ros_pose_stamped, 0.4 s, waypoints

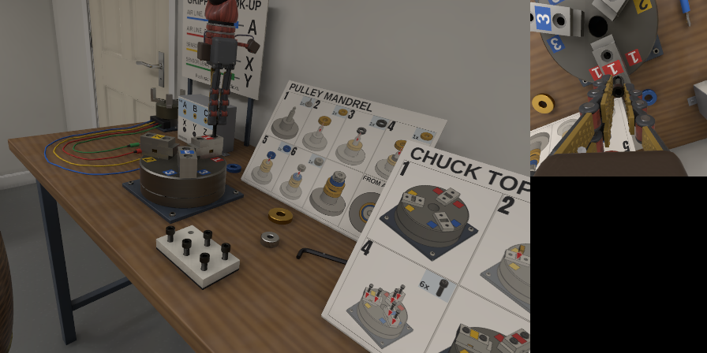R 598 -272 184, -1 0 -100, 69 73 0, 14. Camera -149 -656 408, 87 28 -41, 35 -93 11
pose: {position: {x: 0.5979, y: -0.2722, z: 0.1838}, orientation: {x: -0.370, y: -0.929, z: 0.001, w: 0.003}}
gripper: {position: 0.0136}

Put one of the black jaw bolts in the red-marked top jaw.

pose: {position: {x: 0.5980, y: -0.2723, z: 0.1730}, orientation: {x: -0.370, y: -0.929, z: 0.001, w: 0.002}}
gripper: {position: 0.0000}
